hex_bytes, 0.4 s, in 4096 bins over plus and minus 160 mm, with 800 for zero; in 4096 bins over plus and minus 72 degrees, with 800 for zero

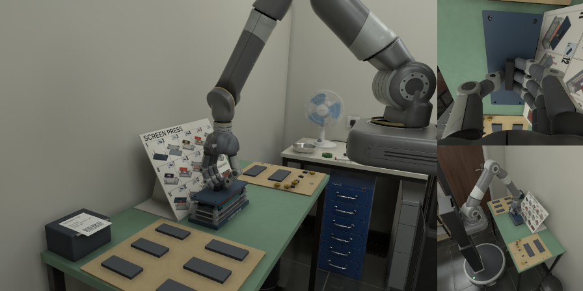R 15 371 974, -1 100 0, -87 -1 50, 13, tips 0 -20 175, 30 16 178, 0 16 178, -30 16 178. Base. Camera 481, 0 24 97, 100 -2 0

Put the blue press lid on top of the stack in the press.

7FE7FA879800800800FFF800800800800800800800800800800800800800800800
